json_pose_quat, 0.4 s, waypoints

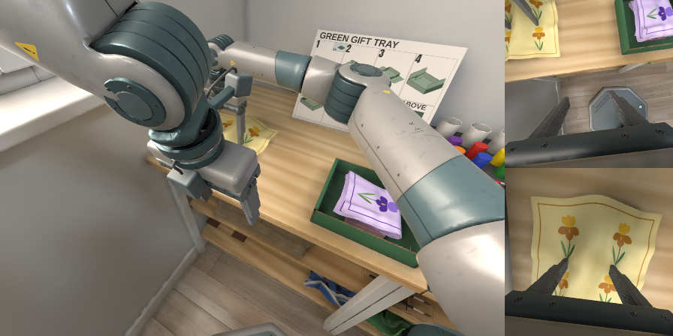R 720 -32 13, -1 1 -100, -65 -76 0, 94. L 359 -11 132, 18 -15 -97, -63 -78 0, 90. Base. Head -10 45. Camera 134 -14 446, 70 -12 -71, -17 -98 0
{"right": {"position": [0.720, -0.032, 0.013], "rotation": [0.002, -0.937, 0.349, 0.003], "gripper": 0.094}, "left": {"position": [0.359, -0.011, 0.132], "rotation": [0.042, 0.936, -0.330, 0.113], "gripper": 0.090}, "base": [0.000, 0.000, 0.000], "head": [-0.174, 0.784]}

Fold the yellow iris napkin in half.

{"right": {"position": [0.720, -0.032, 0.008], "rotation": [0.001, -0.937, 0.349, 0.005], "gripper": 0.089}}
